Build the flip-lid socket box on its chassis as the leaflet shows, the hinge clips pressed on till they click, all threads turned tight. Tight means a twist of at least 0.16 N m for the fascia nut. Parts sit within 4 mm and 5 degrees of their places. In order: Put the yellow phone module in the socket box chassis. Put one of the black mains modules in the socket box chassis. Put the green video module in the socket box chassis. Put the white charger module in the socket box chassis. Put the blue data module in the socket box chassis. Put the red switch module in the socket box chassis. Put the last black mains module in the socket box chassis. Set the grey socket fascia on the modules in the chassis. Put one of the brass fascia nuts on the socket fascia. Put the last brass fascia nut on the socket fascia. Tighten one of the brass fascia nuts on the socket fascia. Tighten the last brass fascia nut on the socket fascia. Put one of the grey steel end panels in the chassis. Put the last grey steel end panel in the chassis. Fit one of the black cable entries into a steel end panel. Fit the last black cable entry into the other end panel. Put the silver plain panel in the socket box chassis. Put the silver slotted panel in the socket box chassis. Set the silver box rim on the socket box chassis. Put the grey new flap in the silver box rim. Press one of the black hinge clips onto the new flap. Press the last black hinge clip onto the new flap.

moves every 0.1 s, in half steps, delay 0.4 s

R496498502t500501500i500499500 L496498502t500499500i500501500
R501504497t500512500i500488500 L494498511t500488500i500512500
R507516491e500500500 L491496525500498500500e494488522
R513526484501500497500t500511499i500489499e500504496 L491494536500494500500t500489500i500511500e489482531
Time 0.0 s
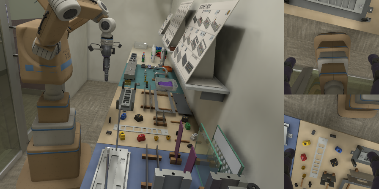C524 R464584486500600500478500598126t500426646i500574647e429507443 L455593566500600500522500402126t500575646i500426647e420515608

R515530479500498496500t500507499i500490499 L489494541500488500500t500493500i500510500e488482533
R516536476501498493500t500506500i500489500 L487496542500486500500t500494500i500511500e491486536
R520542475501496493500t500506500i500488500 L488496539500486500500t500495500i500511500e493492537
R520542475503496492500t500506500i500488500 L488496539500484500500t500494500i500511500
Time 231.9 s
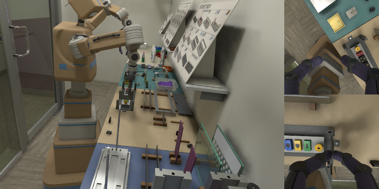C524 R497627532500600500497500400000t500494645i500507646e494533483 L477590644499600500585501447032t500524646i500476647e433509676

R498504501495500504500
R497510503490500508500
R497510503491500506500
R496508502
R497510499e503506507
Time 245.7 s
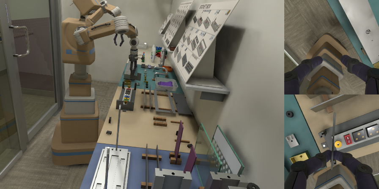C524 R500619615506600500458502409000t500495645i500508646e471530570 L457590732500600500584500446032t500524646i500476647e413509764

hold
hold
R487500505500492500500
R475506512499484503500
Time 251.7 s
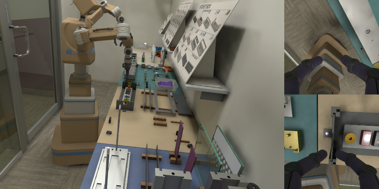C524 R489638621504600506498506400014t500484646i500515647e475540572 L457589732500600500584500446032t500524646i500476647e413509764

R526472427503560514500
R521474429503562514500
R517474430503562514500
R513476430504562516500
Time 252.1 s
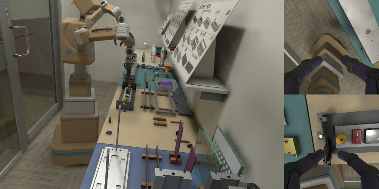C524 R491636615502600506480506402023t500480646i500519647e474540567 L457590732500600500584500446032t500524646i500476647e413509764

R507480432504562516500
R504482436503562514500
R503484438502562514500e478504468
R501488439502562514500e481504473
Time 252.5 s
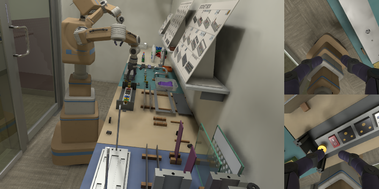C524 R496631601495599510440505420024t500479646i500520647e469540554 L457589732500600500584500446032t500524646i500476647e413509764

R500492442501562513500e481508475
R499494444499562513500e481508475
R499498444497562514500
R502500445494562513500
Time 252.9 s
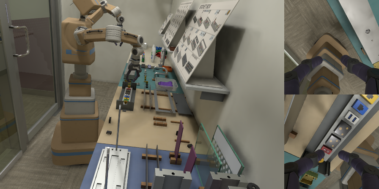C524 R498627587490598517410498456024t500479646i500520647e463542545 L457589732500600500584500446032t500524646i500476647e413509764

R502504447493562514500
R503506449492562512500
R503508454491554510500
R504508455490550508500
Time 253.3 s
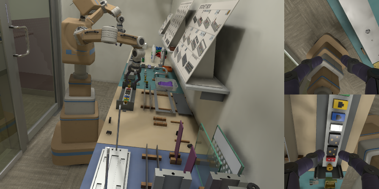C524 R498627574489597522401489500024t500479646i500520647e458544539 L457589732500600500584500446032t500524646i500476647e413509764

R505508455490552508500
R506508450489556509500
R504508447489560509500
R503508445489560509500
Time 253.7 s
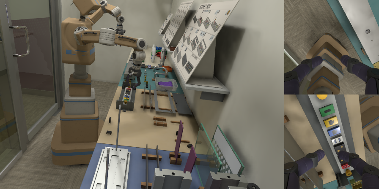C524 R500628563490597522411481542024t500479646i500520647e456546536 L457589732500600500584500446032t500524646i500476647e413509764

R504508440490562506500
R501506439490564506500
R497506439490564506500
R495506439489562505500
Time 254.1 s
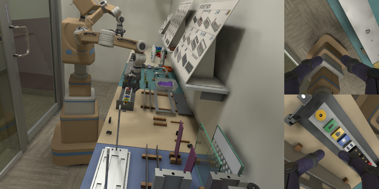C524 R501631553491598519437480575024t500479646i500520647e456548535 L457589732500600500584500446032t500524646i500476647e413509764

R492506437491562504500
R487506436491562506500
R482504438491562506500
R477506438491562506500
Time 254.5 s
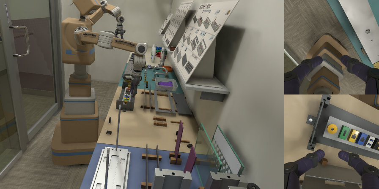C524 R502633539494599516478483596024t500479646i500520647e455550534 L457589732500600500584500446032t500524646i500476647e413509764

R473506438493562505500
R468508437493562505500
R464508439491564506500e491508493
R458510439492564507500e493504494
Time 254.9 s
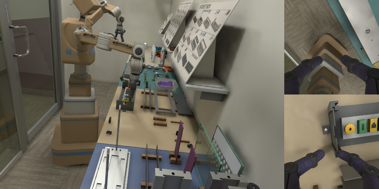C524 R500635525496599512525489596024t500479646i500520647e453553532 L457589732500600500584500446032t500524646i500476647e413509764

R457510442492562507500e497508497
R453510443490562508500e497514499
R450512447489560509500e497518497
R447514450489560509500e499520498
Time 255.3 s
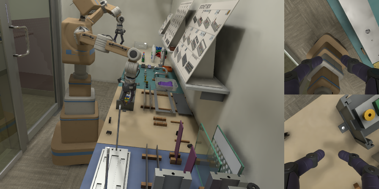C524 R494638512497600509566495575024t500479646i500520647e451555530 L457589732500600500584500446032t500524646i500476647e413510764

R454514460490550508500
R459512469490540508500
R465510477490532506500
R468508480491528506500
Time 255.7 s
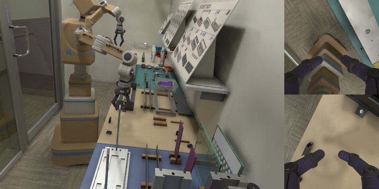C524 R485641499494600506592503539024t500479646i500520647e449557529 L457589732500600500584500446032t500524646i500476647e412510764

R478504489495518504500
hold
hold
hold
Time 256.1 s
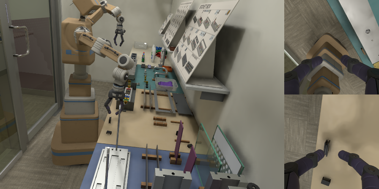C524 R476644492489599501599510508024t500479646i500520647e449560529 L457590732500600500584500446032t500524646i500476647e413510764

hold
hold
R496496506
hold
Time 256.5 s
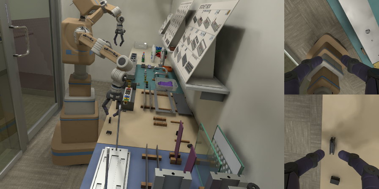C524 R474645490487599500599513500024t500479646i500520647e449562529 L457589732500600500584500446032t500524646i500476647e413510764

R496494506
hold
hold
hold
R494508502
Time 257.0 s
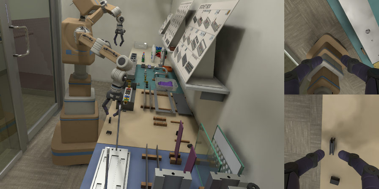C524 R474645490488599500599512500024t500479646i500520647e449561529 L457589732500600500584500446032t500524646i500476647e413510764

R494518502
R494526502
R494528502
R493526505
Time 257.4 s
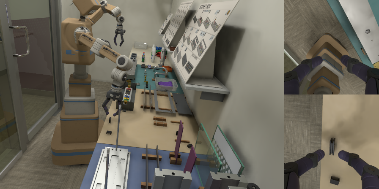C524 R474645490488599500599512500024t500479646i500520647e448561528 L457589732500600500584500446032t500524646i500476647e413510764

R495518504
R494508502
hold
hold
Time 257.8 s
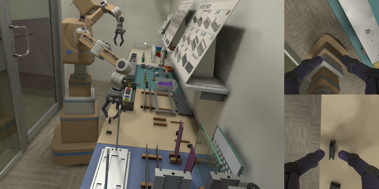C524 R474650490487599500599513500024t500479646i500520647e449564529 L457589732500600500584500446032t500524646i500476647e413510764

Rt500504500i500495500
hold
Rt500504500i500495500
Rt500504500i500494500
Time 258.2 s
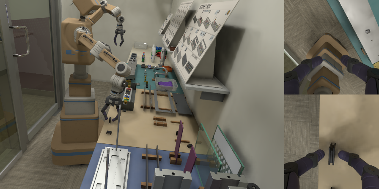C524 R473654490487599500599513500024t500479646i500520647e448566529 L457589732500600500584500446032t500524646i500476647e413510764

Rt500504500i500495500
Rt500504500i500494500
Rt500504500i500494500
Rt500501500i500498499
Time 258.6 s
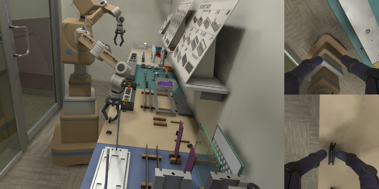C524 R473653490487599500599513500015t500483646i500515647e448565528 L457589732500600500584500446032t500524646i500476647e413510764

Rt500506497i500489495
Rt500512494i500481490
Rt500516492i500476487
hold
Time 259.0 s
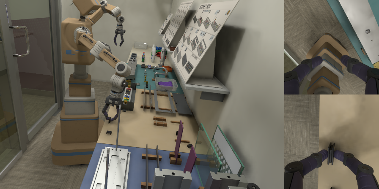C524 R473653490488599500599512500007t500487646i500511648e448565528 L457589732500600500584500446032t500524646i500476647e413510764

hold
R497480503t500514494
R501464508503500497500
R516452524514496486500
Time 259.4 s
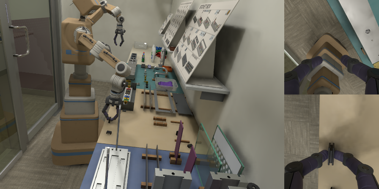C524 R473653490487599500599513500004t500488645i500510646e448565528 L457589732500600500584500446032t500524646i500476647e413510764

R531450544524492475500
R539450564530486468500
R539450581534480467500
R537450591533472469500
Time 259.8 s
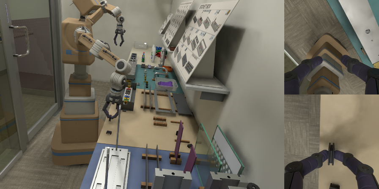C524 R474649491490599502599510500004t500489645i500510646e447564528 L457589732500600500584500446032t500524646i500476647e413510764

R533454597528468474500
R527460604522462480500
R519466607516458487500
R514472609510456494500
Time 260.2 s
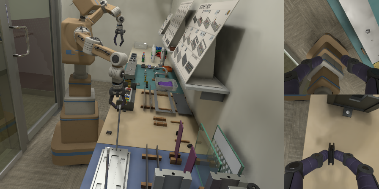C524 R484639505510597523598487512004t500489645i500510646e438559522 L457589732500600500584500446032t500524646i500476647e413510764

R509480607506456498500
R503490594500460500500
R501496577496466502500
R500500563494474502500
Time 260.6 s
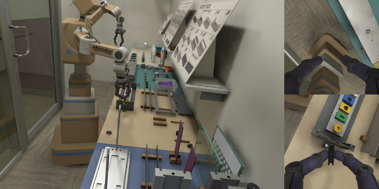C524 R490632526513591539589472536004t500489645i500510646e433558520 L457589732500600500584500446032t500524646i500476647e413510764

R500504558494476502500e529488514
R503508570490472502500e539484521
R505508587487468501500e550480532
R506510599485466500500e558476537
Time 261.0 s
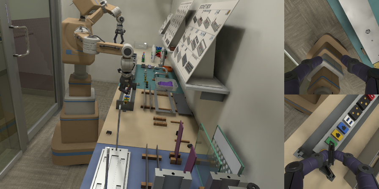C524 R491630544502592540576473559004t500489645i500510646e437557522 L457589732500600500584500446032t500524646i500476647e413510764

R508510609484464498500e569476552
R511508612485466495500e572482559
R511504612484468493500e572484572
R510500615484466493500e575480588
